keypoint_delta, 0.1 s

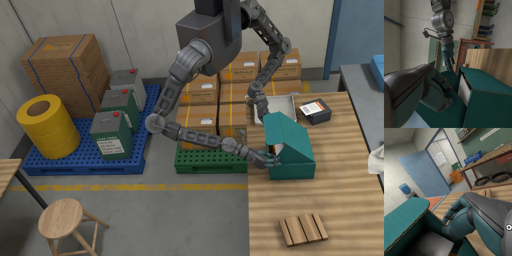R 204 1219 991, 88 42 24, 28 -4 -96, 0, tips 15 39 124, 24 54 125, 6 55 125, -10 43 56. L 230 1217 1199, 60 60 -53, 39 36 85, 0, tips 14 -41 123, 24 -55 125, 7 -55 125, -10 -43 56. Base. Camera 2227, -10 69 71, 99 15 0

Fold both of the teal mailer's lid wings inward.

R492525499505489500505488500t501514495i498495498m500497497r500500500 L489528501513487502512489501t503492498i497511495m500503499r500500500 B500500500
